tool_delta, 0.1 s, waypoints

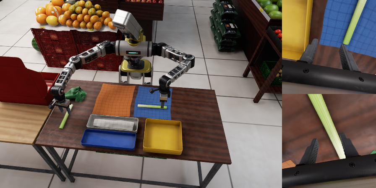R -556 1097 875, -1 100 -3, -96 0 29, 50. L 151 1008 877, 0 100 -1, 9 1 100, 50. Base. Camera 1159, 0 72 69, 100 0 0

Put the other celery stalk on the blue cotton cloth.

R498503544500498503500 L500500500501500500500 B500500500
